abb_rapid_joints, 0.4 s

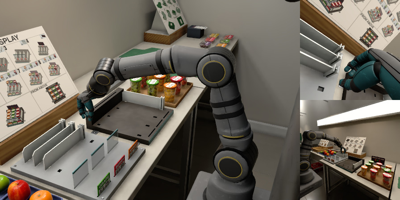R joints 6 11 11 96 -25 41 37, 552 -3 904, -1 -2 -100, 94 -33 0, 17, tips 13 24 104, 18 54 106, 3 54 105. Torso joints 379. Base. Camera 13 700 1401, 36 -82 -45, -91 -41 2
MoveAbsJ [6.0,11.1,10.6,96.0,-25.4,41.4,37.2], vmax, fine, tool0;
g_MoveTo 17.4;
Set_thumb [12.5,23.9,104.5];
Set_index [17.6,54.4,105.5];
Set_middle [3.0,53.6,105.0];
Set_torso [378.6];
Set_base [0.0,0.0,0.0];

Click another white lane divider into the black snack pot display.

MoveAbsJ [4.5,17.2,18.9,90.3,-21.4,38.4,25.0], vmax, fine, tool0;
g_MoveTo 17.8;
Set_thumb [12.5,23.5,104.0];
Set_index [17.6,54.6,105.1];
Set_middle [3.0,53.6,104.9];
Set_base [0.0,0.1,0.0];
